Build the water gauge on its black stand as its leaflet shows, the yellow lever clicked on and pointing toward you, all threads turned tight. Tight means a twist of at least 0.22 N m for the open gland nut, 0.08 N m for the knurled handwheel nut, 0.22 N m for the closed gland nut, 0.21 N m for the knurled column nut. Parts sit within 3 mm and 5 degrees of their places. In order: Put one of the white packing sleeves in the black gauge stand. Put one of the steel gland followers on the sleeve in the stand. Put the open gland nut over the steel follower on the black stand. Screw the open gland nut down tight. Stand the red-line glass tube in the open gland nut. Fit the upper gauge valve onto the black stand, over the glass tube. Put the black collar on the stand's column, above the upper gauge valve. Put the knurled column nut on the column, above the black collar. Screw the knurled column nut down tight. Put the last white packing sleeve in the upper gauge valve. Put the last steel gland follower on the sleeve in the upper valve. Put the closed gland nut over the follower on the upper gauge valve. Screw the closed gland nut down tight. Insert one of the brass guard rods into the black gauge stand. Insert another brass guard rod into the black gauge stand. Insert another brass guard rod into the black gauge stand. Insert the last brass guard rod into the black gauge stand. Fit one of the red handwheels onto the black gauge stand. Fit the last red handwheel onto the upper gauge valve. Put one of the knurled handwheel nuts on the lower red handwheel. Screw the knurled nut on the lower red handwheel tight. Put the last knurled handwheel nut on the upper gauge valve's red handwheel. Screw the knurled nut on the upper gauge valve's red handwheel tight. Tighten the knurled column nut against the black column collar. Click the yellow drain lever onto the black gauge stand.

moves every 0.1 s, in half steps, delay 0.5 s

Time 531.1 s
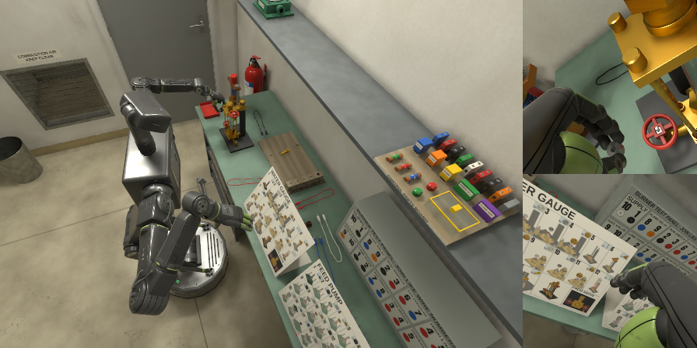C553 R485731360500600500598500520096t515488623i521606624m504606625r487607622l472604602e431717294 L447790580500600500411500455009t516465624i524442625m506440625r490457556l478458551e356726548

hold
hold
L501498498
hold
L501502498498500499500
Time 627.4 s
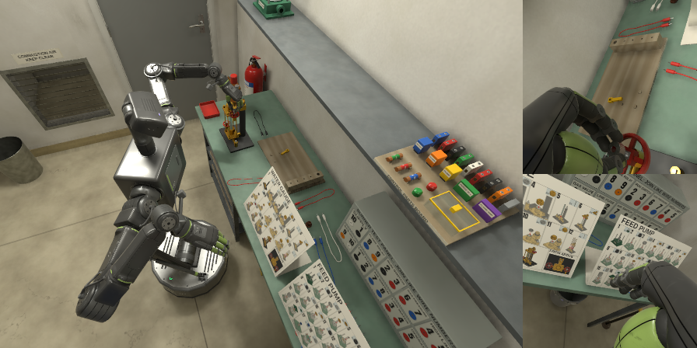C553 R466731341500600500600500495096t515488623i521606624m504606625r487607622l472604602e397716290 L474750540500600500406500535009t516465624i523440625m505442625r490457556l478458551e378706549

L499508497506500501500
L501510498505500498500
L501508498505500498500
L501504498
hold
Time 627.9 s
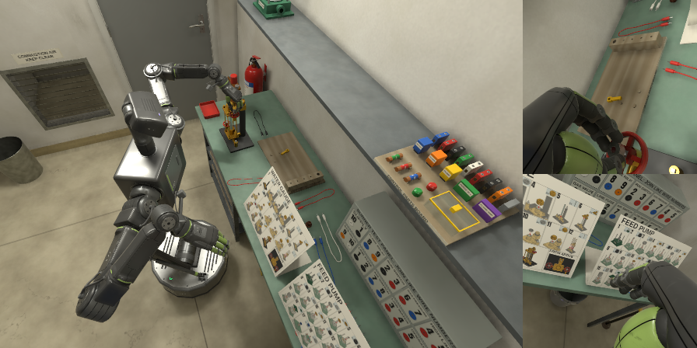C553 R466731341500600500600500495096t515488623i521606624m504606625r487607622l472604602e397716290 L474751540500600501406500534009t515465624i523441625m505442625r490457556l478458551e377706548

hold
L502504501499540502500
L502504501499582502500
L502504501499598502500
L502504501499598502500
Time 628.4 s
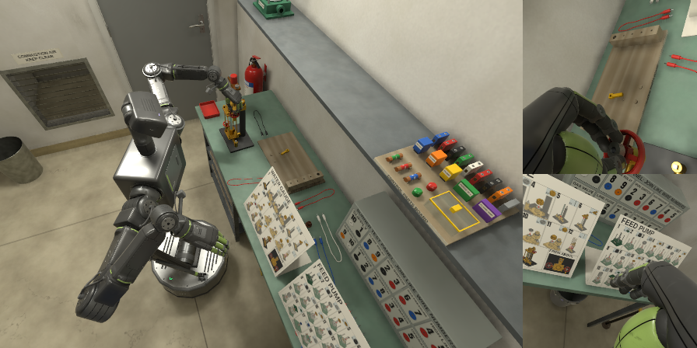C553 R466731341500600500600500495096t515488623i521606624m504606625r487607622l472604602e397716290 L474752540501600504406499534009t514466624i523441625m505442624r490457556l478458551e377706548

L503502499499600502500
L503502499499594502500
L503502499499558502500
L503502499500522500500
hold
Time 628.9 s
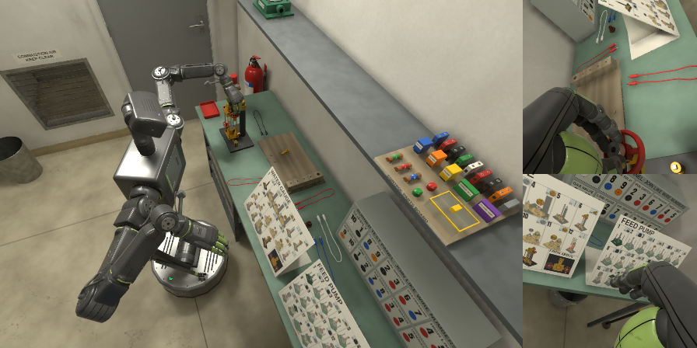C553 R466731341500600500600500495096t515488623i521606624m504606625r487607622l472604602e397716290 L474753540503600503446499584009t515466624i523441625m505442624r490457556l478458551e389715554

hold
Lt499486496i499505498m500508496
Lt500495499i500502500m500503499
Lt500501500i500499500m500499500
Lt500503500i500497500m500497500
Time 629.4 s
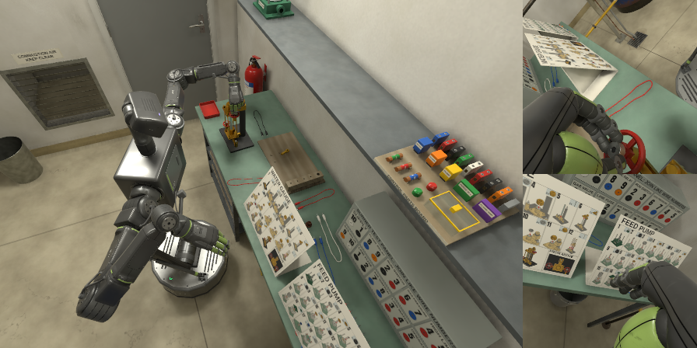C553 R466731341500600500600500495096t515488623i521606624m504606625r487607622l472604602e397716290 L474753540504600502488499599009t515466625i523441625m505443624r490457556l478458551e401719557

Lt500505500i500495500m500495500
Lt500506499i500493500m500493500r500502504l500501504
Lt500504499i500496500m501495501r500501503l500501503
Lt500501500m501497501r500502507l501502506
L499496497r500500504l500500503
L499486497r500500504l500500503
L501474498i501500500r500500502l500500502
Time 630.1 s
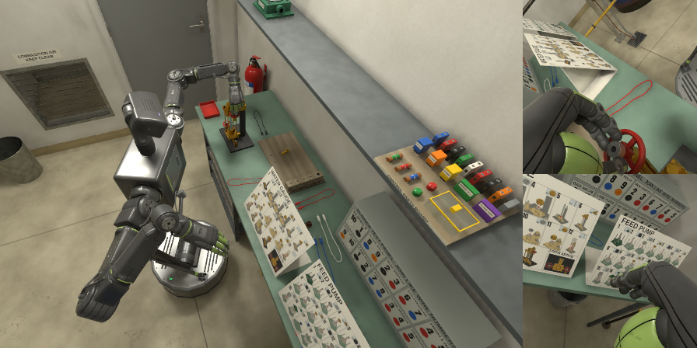C553 R466731341500600500600500495096t515488623i521606624m504606625r487607622l472604602e397716290 L474753540504600502488499599019t515471625i523436625m505438624r490457556l478459551e401719557

L500470500r500500502
L500474500
L498486499r500500502l501500501
L499494497r500501501
Lr500501501
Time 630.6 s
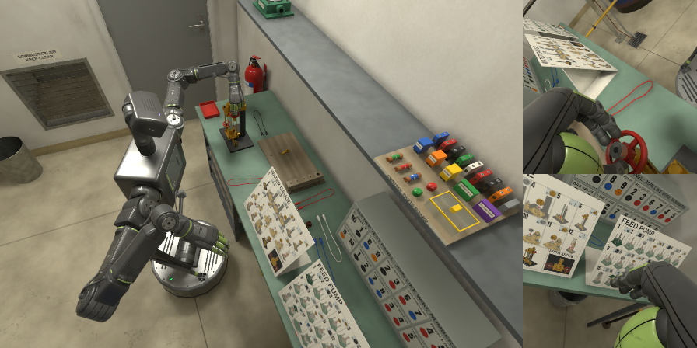C553 R466731341500600499600500495096t515488623i521606624m504606625r487607622l472604602e397716290 L474751540504600502488499599023t515472625i523434625m506434625r490459563l478460557e402719557

Lr500501501l500501501
L500498500500498500500m500499500
L500498500500492500500
L501496498499482502500
L499494497499474502500
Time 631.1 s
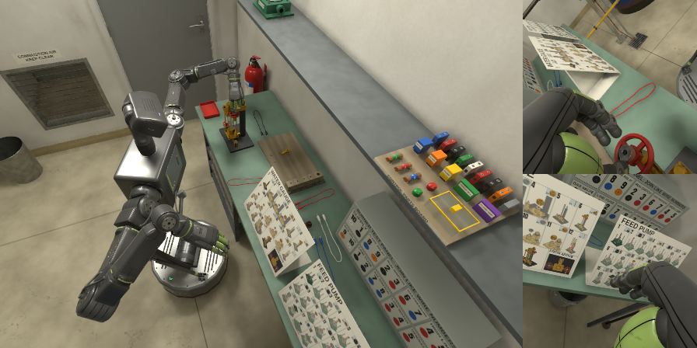C553 R466731341500600499600500495096t515488623i521606624m504606625r487607622l472604602e397716290 L474747540504600502488499599023t515472625i524434625m506434625r490460566l479461559e403720557

L498492499500468500500
L499494497500464500500
L501494498500462500500
L501492498500464500500
L501492498500464500500
L501492498500464500500
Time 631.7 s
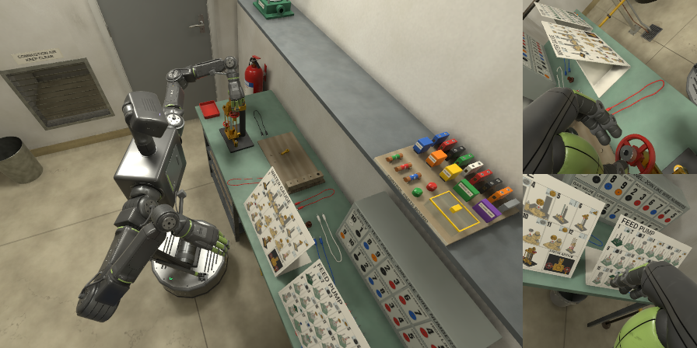C553 R466731341500600500600500495096t515488623i521606624m504606625r487607622l472604602e397716290 L474746540503600502470499595023t515472625i524434625m506434625r490460566l478461560e399718556

L500492500500464500500
L500492500501464498500
L501492498500464500500
L501492498500464500500
L501494498500464500500
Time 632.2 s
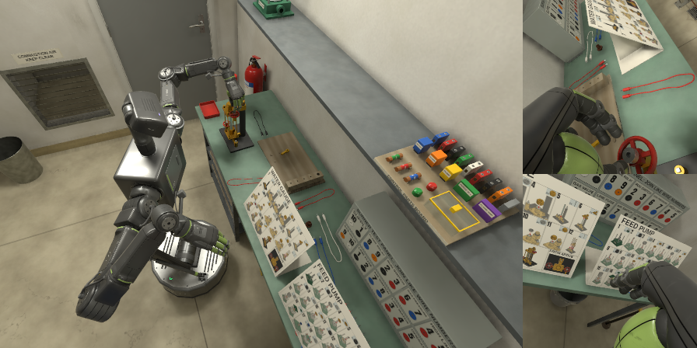C553 R466731341500600499600500495096t515488623i521606624m504606625r487607622l472604602e397716290 L475745540501600502439499579023t515472625i524434625m506434625r490460566l478461560e390715554

L501494498500464500500
L501492498500464500500
L501492498500464500500e482490491
L501494498500464500500e485486490
L501492498500464500500
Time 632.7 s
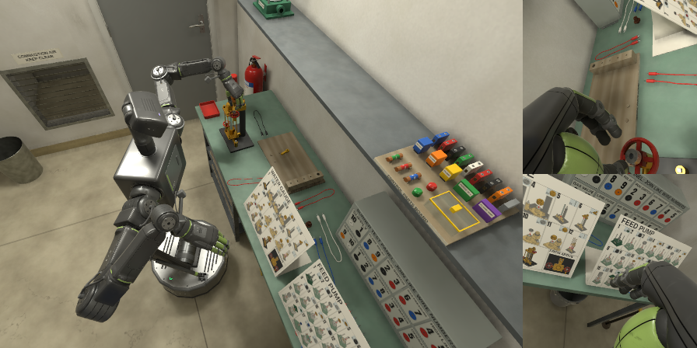C553 R466731341500600499600500495096t515488623i521606624m504606625r487607622l472604602e397716290 L475743540501600503416499554023t515472625i524434625m506434625r490460566l478461560e383711552

L501492498500464500500
L501494498500464500500
L500496500500464500500
L502496501500464500500
L502498501500464500500
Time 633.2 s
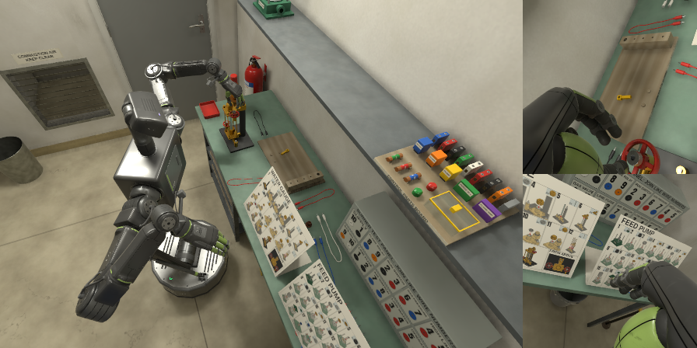C553 R466731341500600499600500495096t515488623i521606624m504606625r487607622l472604602e397716290 L475742540500600502402499522023t515472625i524434625m506434625r490460566l478461560e378706549

L503502499501464498500
L501504498501464498500
L501506498500464500500
L503510499500464500500
L503510499500464500500
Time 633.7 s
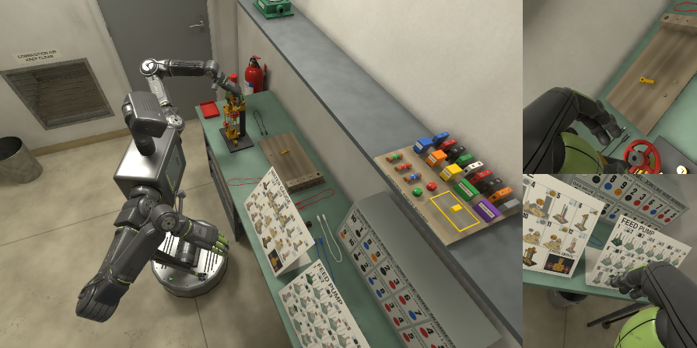C553 R466731341500600499600500495096t515488623i521606624m504606625r487607622l472604602e397716290 L475741540499600502401499488023t515472625i524434625m506434625r490460566l478461560e376698545

L500510500498464499500
L500510500498464499500
L502508501500464500500
L503510499500464500500
L503510499501464498500
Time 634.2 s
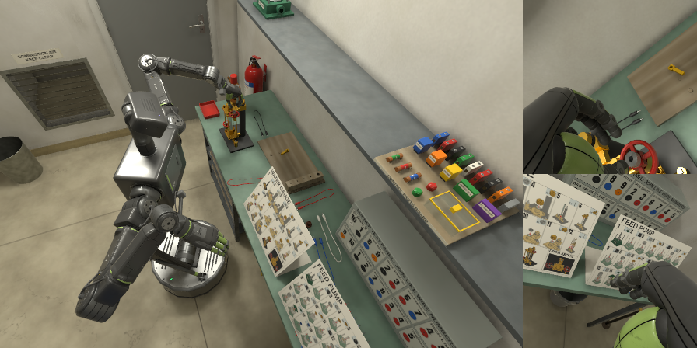C553 R466731341500600500600500495096t515488623i521606624m504606625r487607622l472604602e397716290 L475743540499600501411500455023t515472625i524434625m506434625r490460566l478461560e378690542

L501508498501472498500
L500504500500480500500
L500502500
hold
hold
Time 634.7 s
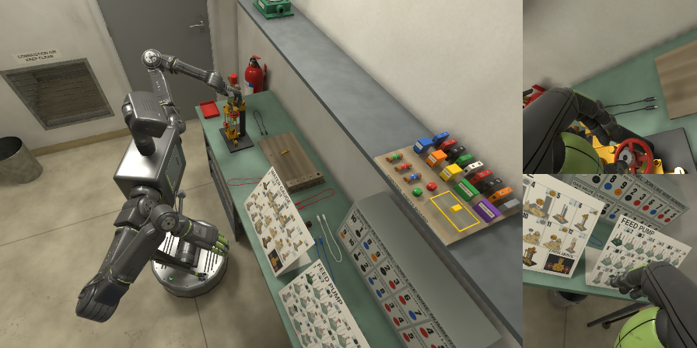C553 R466731341500600500600500495096t515488623i521606624m504606625r487607622l472604602e397716290 L475746540499600500431500428023t515472625i524434625m506434625r490460566l478461560e385685542

hold
Le501510507
Le501534521
Le503552530
L500500500e504558531
Le507552526
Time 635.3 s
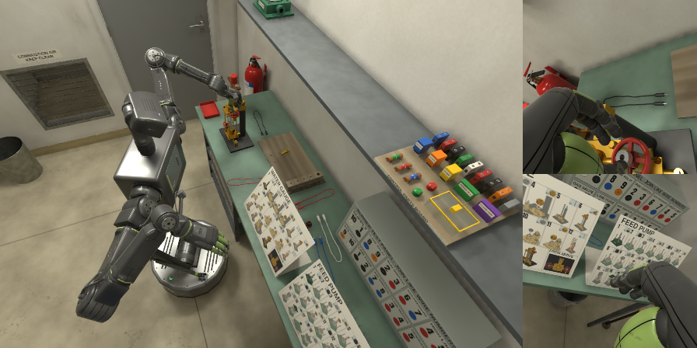C553 R466731341500600500600500495096t515488623i521606624m504606625r487607622l472604602e397716290 L475747540499600500437500422023t515472625i524434625m506434625r490460566l478461560e387684542

hold
hold
hold
L501500498500492500500
L500502500500486500500
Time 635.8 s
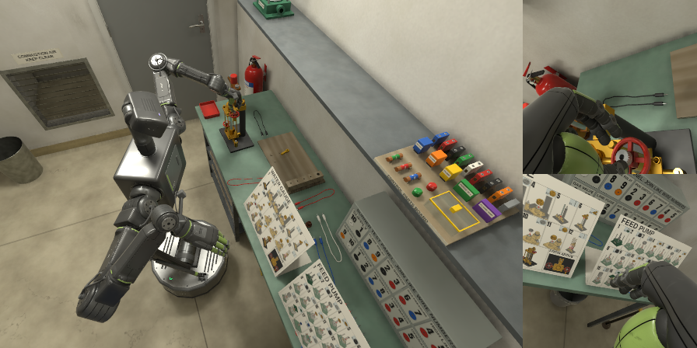C553 R466731341500600500600500495096t515488623i521606624m504606625r487607622l472604602e397716290 L475747540500600500437500422023t515472625i524434625m506434625r490460566l478461560e388696549

L500504500500480500500
L501504498500474500500
L503504499500472500500
L503504499500472500500
L501504498500478500500e527512509
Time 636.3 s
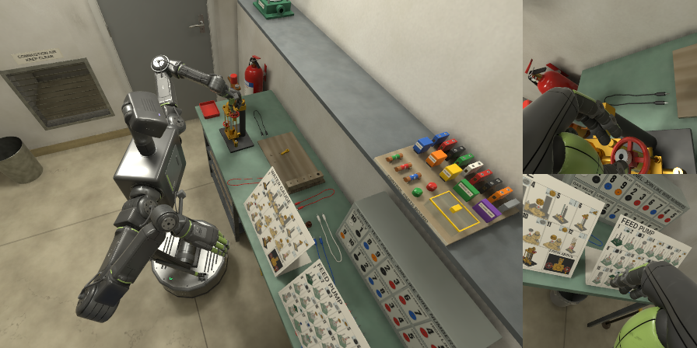C553 R466731341500600500600500495096t515488623i521606624m504606625r487607622l472604602e397716290 L475747539499600500442500419023t515472625i524434625m506434625r490460566l478461560e390697549

L500502500500486500500
L500500500500492500500
L498500499
hold
hold
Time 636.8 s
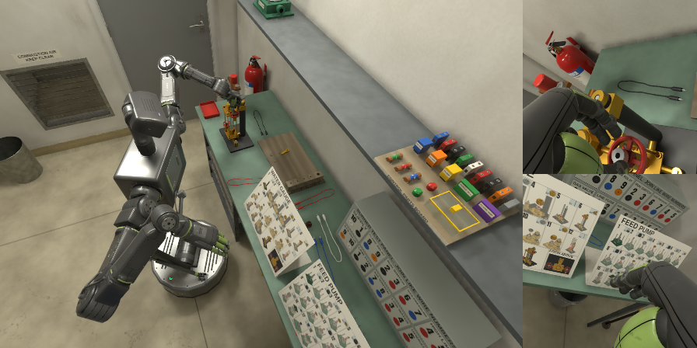C553 R466731341500600500600500495096t515488623i521606624m504606625r487607622l472604602e397716290 L476749539500600500463500407023t515472625i524434625m506434625r490460566l478461560e398698552

L497506501
L495514502
L495516502
L497514501
L500508500
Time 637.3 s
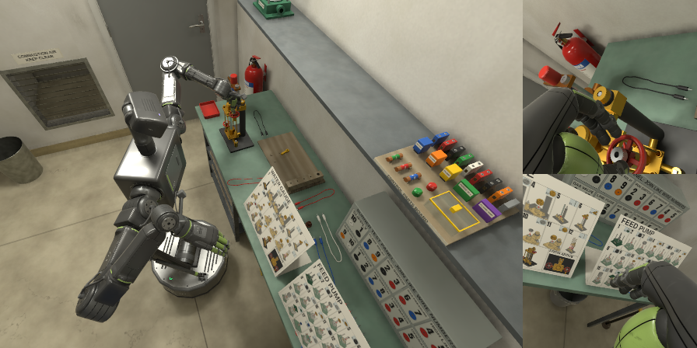C553 R466731341500600500600500495096t515488623i521606624m504606625r487607622l472604602e397716290 L475749539500600500466500406023t515472625i524434625m506434625r490460566l478461560e399699552

L500502500
hold
hold
hold
hold
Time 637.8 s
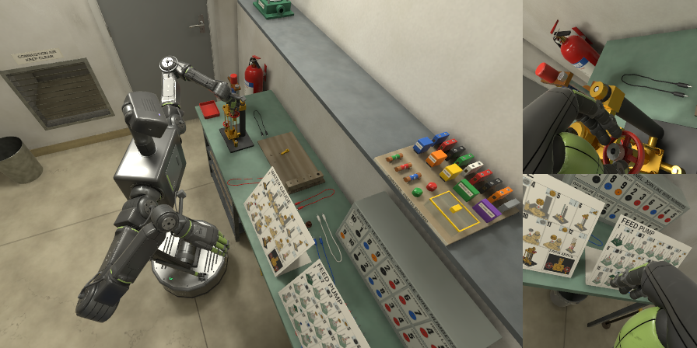C553 R466731341500600500600500495096t515488623i521606624m504606625r487607622l472604602e397716290 L475753540500600500466499406023t515472625i524434625m506434625r490460566l478461560e398699552

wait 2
Lt500494500i500504500m500505500
hold
Lt500494500i500504500m500505500
Lt500499499i500504500m500505500
Li500504500m500505500
Li500505500m500501500
Li500505500
L500498500t500500501i500505500
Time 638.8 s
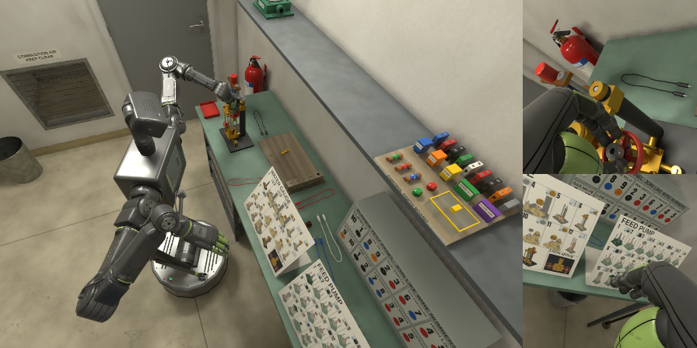C553 R466731341500600500600500495096t515488623i521606624m504606625r487607622l472604602e397716290 L475753540500600500466499406016t515468625i524437625m506438625r490460566l478461560e398699552

L500498500i499505500
Lt500495499i499502499m500503499
Lt501486495i498505497m500507497r500500497l501499498
Lt501487496i499504498m500506498
Lt501486495i499505498m500506497r500500497l501499497
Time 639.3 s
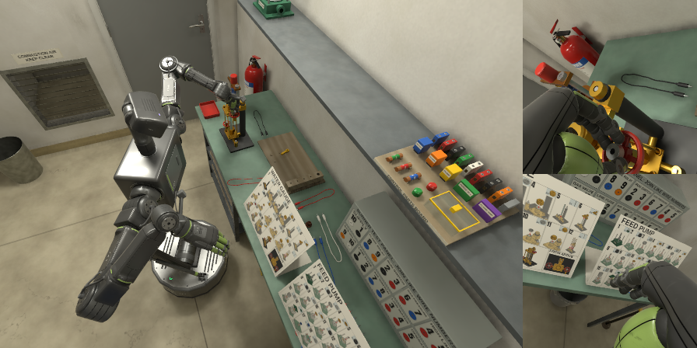C553 R466731341500600500600500495096t515488623i521606624m504606625r487607622l472604602e397716290 L475753540500600500466499406012t515469624i524443626m506440626r490460566l478461560e398699552

Lt501484495i498507498m499507497r500500497l501500497
Lt501483494i498507497m499508496r500500497
Lt501483494i498508497m499509496r500500497l500500498
Lr500500497l500500498
L499498502500526500500l500500498
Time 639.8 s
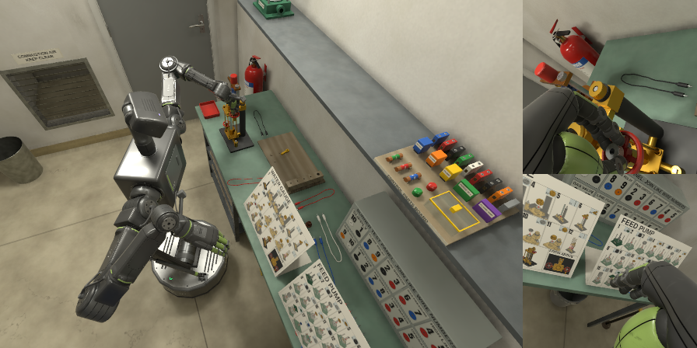C553 R466731341500600500600500495096t515488623i521606624m504606625r487607622l472604602e397716290 L475753540499600500466499406009t515467624i524445625m506441625r490460563l479460557e398699552

L499498502500568500500m500508497r500499497l500499498
L497498501498592499500t501481493m500508497l500499498
L497500501498594499500t501478492i498509497m500509497l500499498
L499500502498590499500t501476491i498511496m500510495r499499499
L501500503498586499500i497512495m500511495l500499499
L501500503498584499500r500499499e473544504
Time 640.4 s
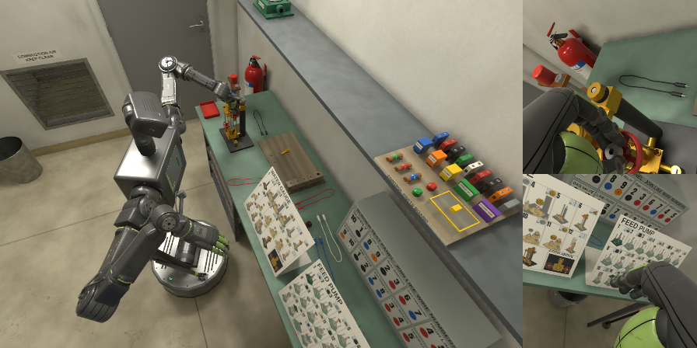C553 R467731341500600500600500495096t515488623i521606624m504606625r487607622l472604602e397716290 L475753540499600500452499412008t515467624i523446625m505442625r490460559l479460554e390697550

L501500503498582499500t500476490r500499499e492558516
L503502504500586500500
L503502504500588500500
L503500504498596499500
L503500504498604499500
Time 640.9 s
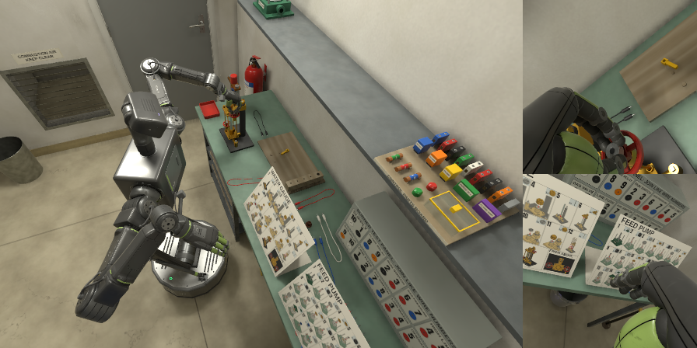C553 R466731341500600500600500495096t515488623i521606624m504606625r487607622l472604602e397716290 L474753539499600500403499477008t516466624i524445625m506442625r490459557l478459551e375702546

L505502503498610499500
L505500503500612500500
L506500501500610500500
L506500501499608502500t498477491r500499499
L507500499499574502500
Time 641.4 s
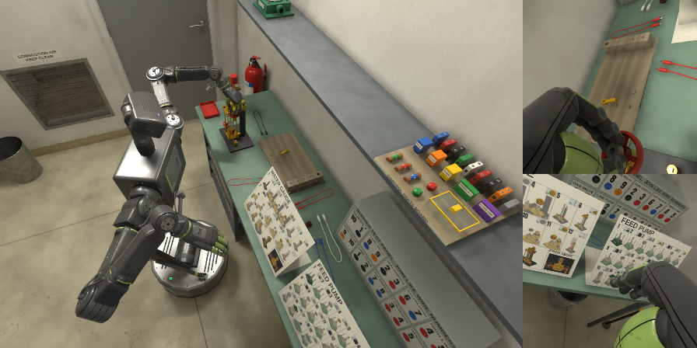C553 R466731341500600500600500495096t515488623i521606624m504606625r487607622l472604602e397716290 L474753540500600500418500557008t516466624i523444625m506442625r490458556l478458551e384716553

L507500499499530502500
L505500498500506500500
hold
Lt498481493i498511496m500510496
Lt499492497i499505498m500504498
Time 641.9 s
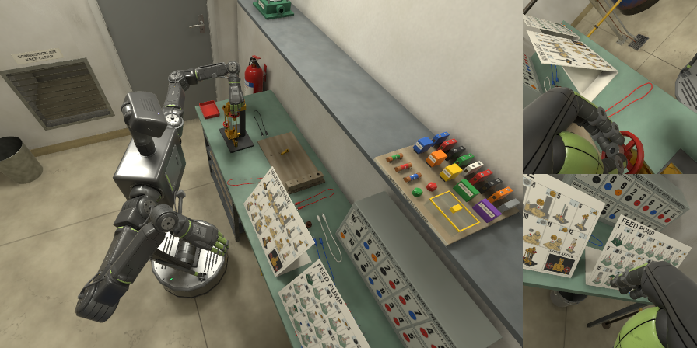C553 R466731341500600500600500495096t515488623i521606624m504606625r487607622l472604602e397716290 L474753540500600500502500600008t517466624i523444626m506442625r490458556l478458551e408722557

Lt500501500i500499500m500499500
Lt500503500i500497500m500497500
Lt500504500i500495500m500495500
Lt499507500i500491500m500493500r500501504l501502502
Lt499506500i499491499l501503503
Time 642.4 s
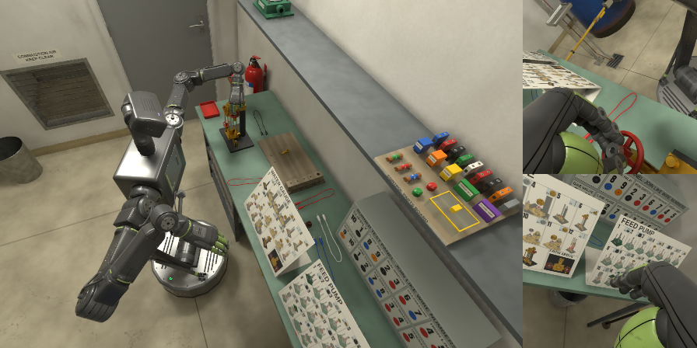C553 R466731341500600500600500495096t515488623i521606624m504606625r487607622l472604602e397716290 L474753540500600500508500600008t516466624i524444626m506442625r490457556l478458551e409723557

L501498498t499502500i500494499m500497500r500502507l500502505
Li500499500
L498498499500476500500r500500504l500500502
L498498499502444501500r500500502l501500502
L496498498502426501500i500501500r500500502e428486495
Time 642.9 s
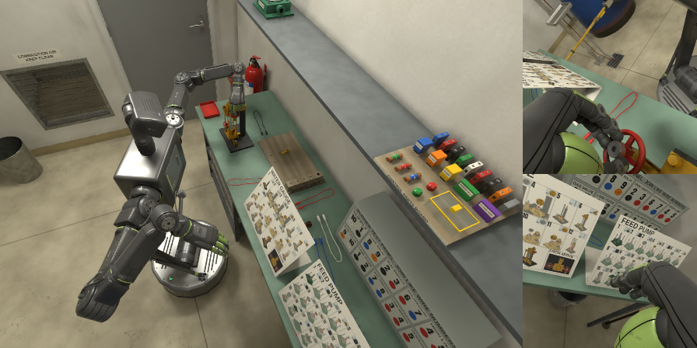C553 R466731341500600499600500495096t515488623i521606624m504606625r487607622l472604602e397716290 L475753540500600500508500600021t516472624i524436626m506435625r490458557l479459552e410723557

L496498498501424498500r500500502
L498498499501424498500r500500502l500500502
L498498499500424500500r500501501
L501498498500424500500
L501498498501426498500l500500501
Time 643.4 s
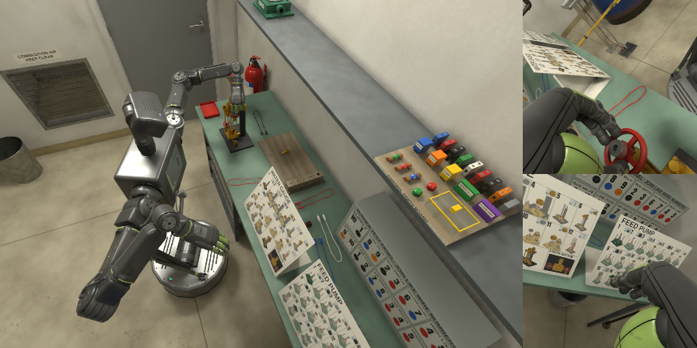C553 R467731341500600499600500495096t515488623i521606624m504606625r487607622l472604602e397716290 L475753540499600500481499598024t516473624i524433626m506434625r490459564l479461557e401720557

L500498500501424498500
L500498500500424500500e455468478
L501498498500424500500
L501498498500424500500
L501498498500422500500
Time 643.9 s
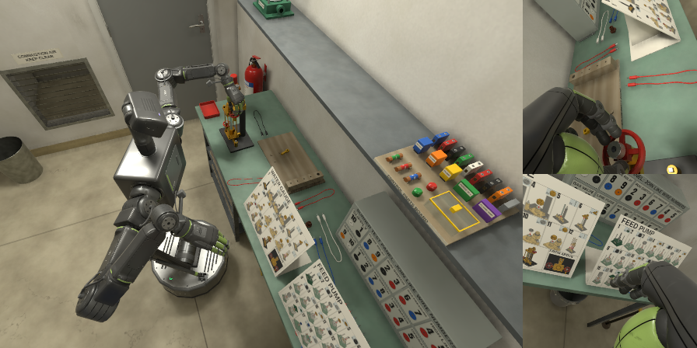C553 R466731341500600499600500495096t515488623i521606624m504606625r487607622l472604602e397716290 L475753540499600500421499561024t516473624i524433625m506434625r490460566l479461559e382714552

L501498498501422498500e505456487
L503498499501424498500
L502496501500424500500
L502498501500424500500
L503500499501422498500
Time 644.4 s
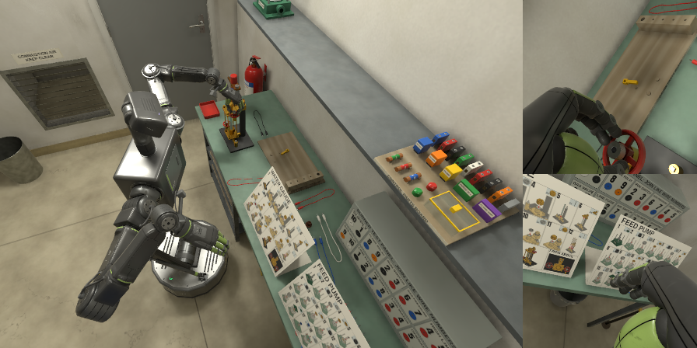C553 R466731341500600499600500495096t515488623i521606624m504606625r487607622l472604602e397716290 L474753540499600500400499494024t516473624i524433625m506434625r490460566l479461560e375702546

L503498499501422498500
L503498499500426500500
L502500501500450500500e559522521
L500500500
hold
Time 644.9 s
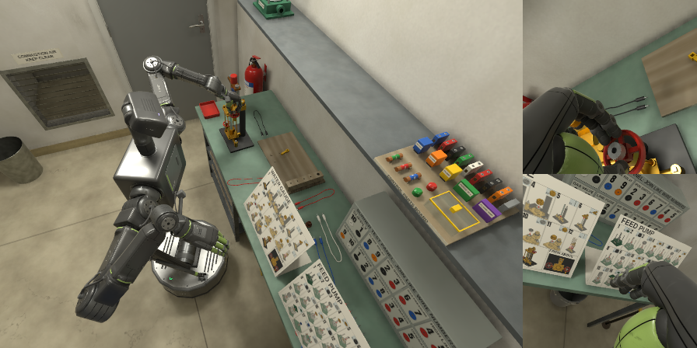C553 R466731341500600500600500495096t515488623i521606624m504606625r487607622l472604602e397716290 L474753540500600500429500430024t516473624i524433625m506434625r490460566l479461560e386696548

hold
hold
hold
Lt499497501i500505500m500505500
hold
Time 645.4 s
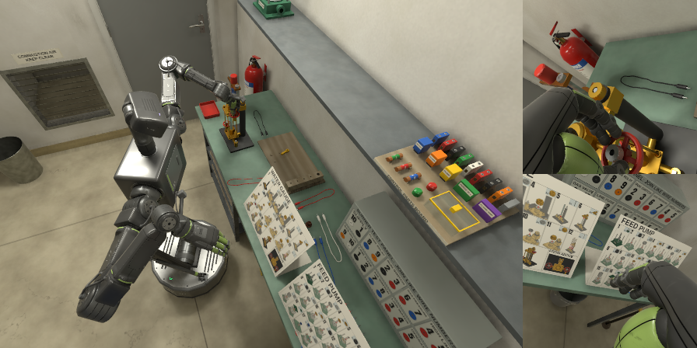C553 R467731341500600500600500495096t515488623i521606624m504606625r487607622l472604602e397716290 L475753540501600500466500406024t516473624i524433625m506434625r490460566l479461560e397698552

Lt500496500i500505500m500505500
L500498500500498500500t500494500i500506500m500505500
Lt500494500i500505500m500505500
Lt500499500i500506500m500505500
L500500500t500500499i500506499m500501499
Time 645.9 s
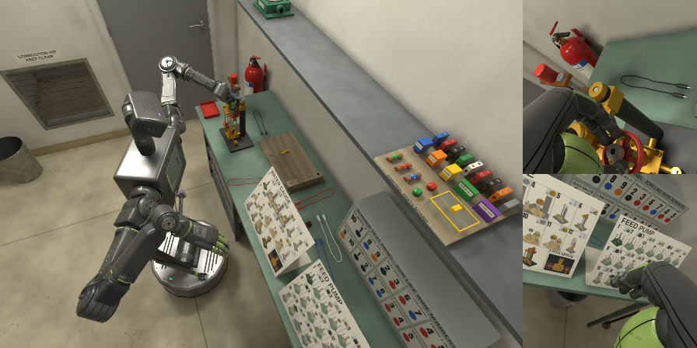C553 R466731341500600500600500495096t515488623i521606624m504606625r487607622l472604602e397716290 L475753540500600500465500406019t515471625i524437626m506437626r490460566l479461560e397698552

Lt500497499i500503500m500502499
Lt501486496i499503498m500505497l500500499
Lt502478493i498506497m500509496r500500497l501500497
Lt502477493i498508497m499510496
Lt502479493i498508497m499510496r500500497
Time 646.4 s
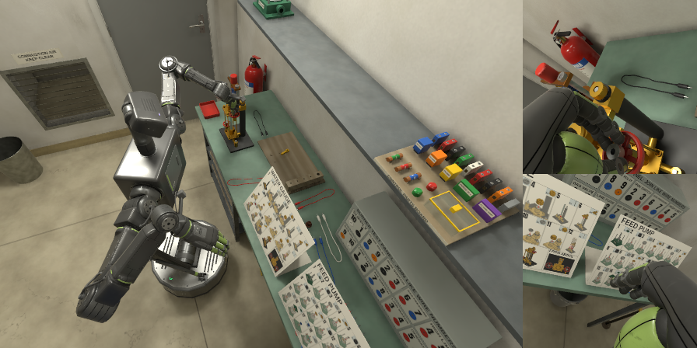C553 R466731341500600500600500495096t515488623i521606624m504606625r487607622l472604602e397716290 L475753540500600500466500406012t515470625i524444626m506441626r490460566l479461560e398699552

Lr500500497l501499497
Lr500500497
Lr500500497
L499498502500518500500t502479492i498509496m500511495r500500497l500500498
L501500503499560502500t502479493m500510495l500500498
L499500502499590502500r500499497l500500498
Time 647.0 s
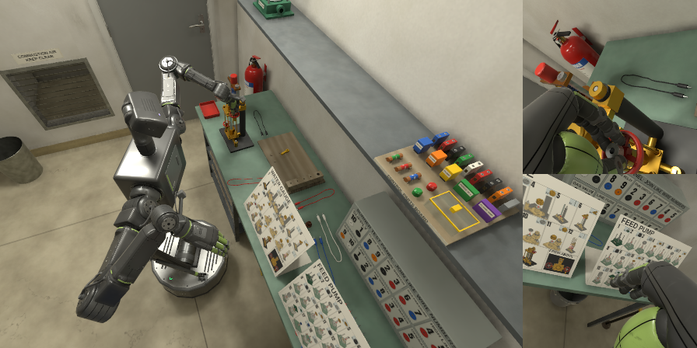C553 R466731341500600500600500495096t515488623i521606624m504606625r487607622l472604602e397716290 L475753540500600500466500406008t515466625i524444625m506442626r490460562l479461556e398699552

L499498502498596499500t500476491m500510495l500499498
L499500502498590499500t500474490i498511496m500511495
L501500503498586499500t499473489i497512495r499499499
L502500501498584499500m499512494l500499499e472540502
L502500501499582497500r499498499e488562514
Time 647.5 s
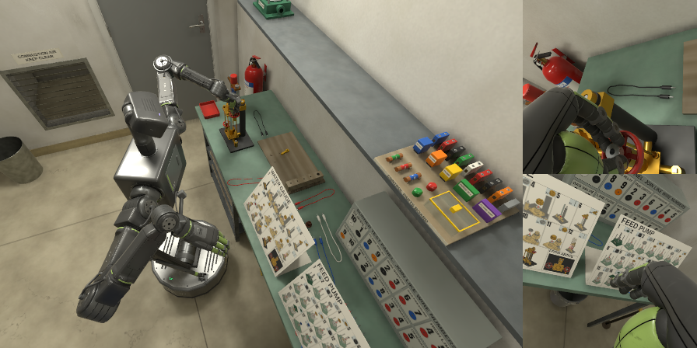C553 R466731341500600500600500495096t515488623i521606624m504606625r487607622l472604602e397716290 L474753540499600500433499426008t517467625i524445625m506443625r491460558l479460553e386696548

L502502501498586499500
L503502504498588499500
L504500502498594499500
L504500502500604500500t497474489m499512495r500499500
L504500502500610500500
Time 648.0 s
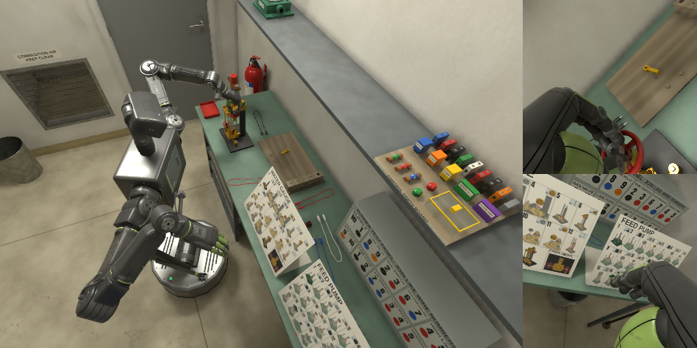C553 R466731341500600500600500495096t515488623i521606624m504606625r487607622l472604602e397716290 L474753540500600500400500496008t517466625i523444625m506443625r490459556l478459551e375705547

L504500502498610499500
L504500500497610501500
L507500499499610502500
L507500499500582500500
L505500498500538500500
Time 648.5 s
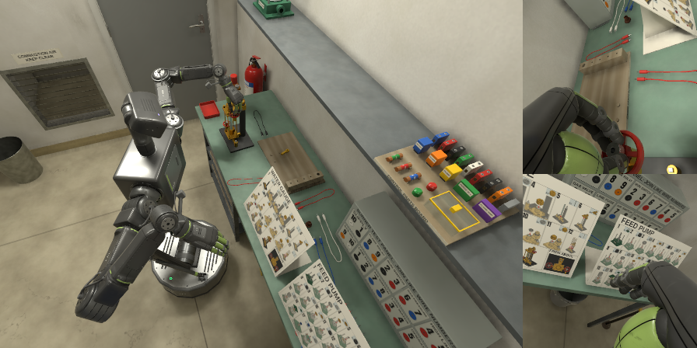C553 R466731341500600500600500495096t515488623i521606624m504606625r487607622l472604602e397716290 L474753540500600501436499577007t517466624i523443625m506442625r490457556l478458551e388717554

Lt496475490i498514495m500513494
hold
Lt496476491i497513495m500512494
Lt498488496i498505498m499506497
Lt501500500i499499500m499500500
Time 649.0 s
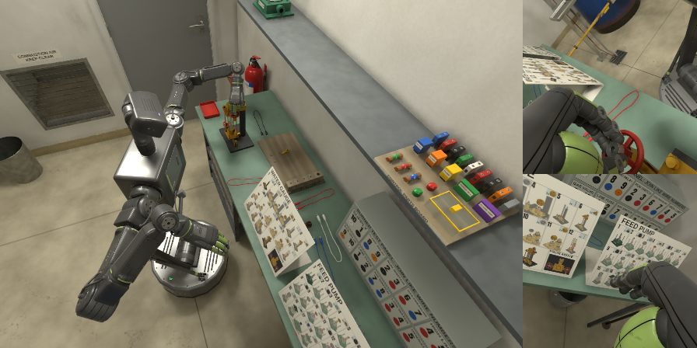C553 R466731341500600500600500495096t515488623i521606624m504606625r487607622l472604602e397716290 L474753540500600500508500600007t517465624i523443625m506442626r490457556l478458551e409723557

Lt502502500i500497500m499498500
Lt501504500i500495500m500496500
Lt500507499i500491499m500492499r500501502l500501502
Lt498506499i500491499r500503504l500501503
Lt498503500i499494500m501496500r500502506l501502506
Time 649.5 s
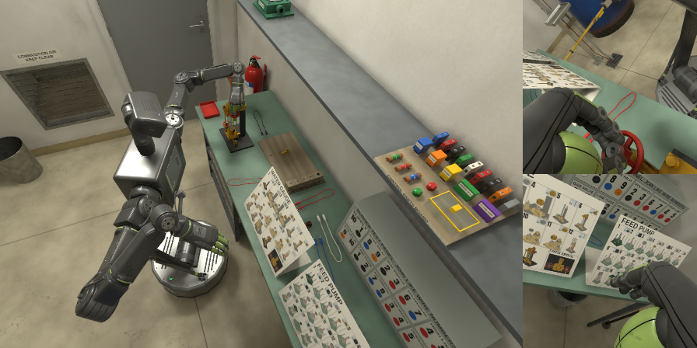C553 R466731341500600500600500495096t515488623i521606624m504606625r487607622l472604602e397716290 L474753540500600500509500600009t516466625i524443626m506441626r490457556l478458551e409723557

Li499499500r500500504l500500504
L498498499500480500500r500500503l500501502
L498498499500450500500r500500502l500500502
L498498499500430500500r500500502
L496498498500424500500r500500502e426484492
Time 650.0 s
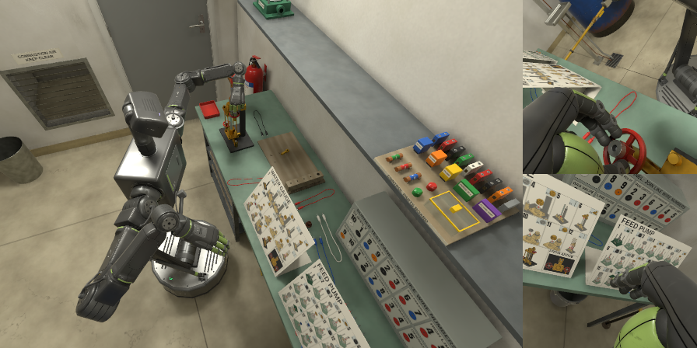C553 R467731341500600500600500495096t515488623i521606624m504606625r487607622l472604602e397716290 L475754540500600500509500600026t516474624i524432625m506433625r490459560l478460554e410723557

L498498499501424498500r500500502l500500502
L498498499501424498500
L499498497500424500500
L501498498500424500500r500501501l501500501
L501498498501424498500e446476478
